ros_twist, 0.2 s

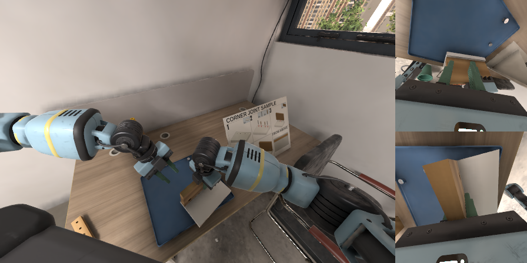R 452 60 74, 5 3 -100, -55 -83 -6, 18. L 419 174 150, 8 -44 -90, 86 -42 28, 35. Base. Camera 192 20 580, 73 18 -66, 23 -97 0

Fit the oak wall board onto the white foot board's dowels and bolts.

right_twist: {linear: {x: -0.014, y: -0.099, z: 0.011}, angular: {x: 0.08, y: -0.31, z: 1.89}}
right_gripper: {position: 0.000}
left_twist: {linear: {x: 0.066, y: -0.038, z: -0.035}, angular: {x: 0.51, y: -0.77, z: -1.64}}
left_gripper: {position: 0.035}
cmd_vel: {linear: {x: 0.000, y: 0.000}, angular: {z: 0.00}}
